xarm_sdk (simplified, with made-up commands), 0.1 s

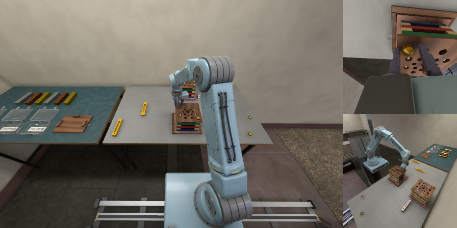R 596 149 161, -1 0 -100, 29 -96 0, 37. Base. Camera 18 185 713, 66 0 -75, 0 -100 0
arm.set_servo_cartesian([596.4, 148.9, 161.1, -180.0, 0.3, 16.6])
arm.set_gripper_position(438)
base.move(0.0, 0.0, 0.0)

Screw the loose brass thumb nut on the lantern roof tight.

arm.set_servo_cartesian([589.3, 144.0, 161.7, -179.6, 0.1, 45.6])
base.move(0.0, 0.1, 0.0)
